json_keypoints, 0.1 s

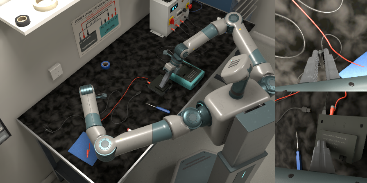R 469 176 61, -7 51 -85, 35 -79 -50, 0. L 436 643 26, 0 0 -100, -100 4 0, 15. Base. Camera -600 790 1501, 59 -25 -77, -42 -91 -3
{"right": {"points": [478.2, 114.6, 163.4, 465.9, 184.1, 65.8, 472.9, 168.3, 55.8]}, "left": {"points": [435.6, 642.9, 146.2, 418.5, 643.6, 26.2, 453.7, 642.3, 26.3]}, "base": [0.0, 0.0, 0.000]}

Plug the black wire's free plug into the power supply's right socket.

{"right": {"points": [478.0, 116.7, 153.0, 466.2, 185.7, 55.1, 473.2, 169.9, 45.1]}, "left": {"points": [439.3, 633.9, 193.8, 430.9, 633.2, 73.7, 451.3, 633.9, 74.0]}, "base": [0.1, 0.0, 0.000]}
